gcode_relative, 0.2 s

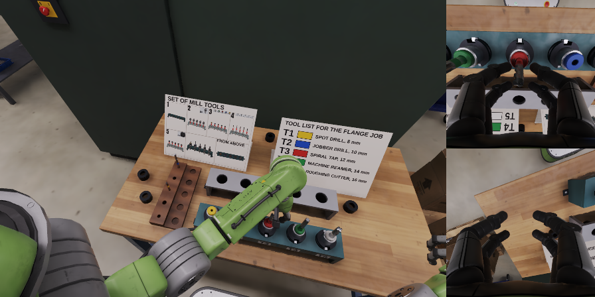R 353 -544 239, 0 1 -100, 29 96 0, 40, tips 19 -28 147, 18 28 147, -18 28 146, -18 -28 146. L 411 -80 177, 0 0 -100, 0 100 0, 28, tips 19 22 146, 18 -22 146, -18 -22 146, -18 22 146. Base. Camera 106 13 883, 60 13 -79, 21 -98 0

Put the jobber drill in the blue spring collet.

T1 G91 G1 X0.0 Y0.0 Z0.0 A0.0 B0.0 C0.0 S40.0
T2 G91 G1 X27.8 Y15.9 Z1.9 A0.0 B0.0 C0.0 S23.1
T2 M100 (thumb) 0.0 -3.1 -1.0
T2 M100 (index) 0.0 4.1 -0.9
T2 M100 (middle) 0.0 5.2 -1.0
T2 M100 (ring) 0.0 -5.1 -0.9
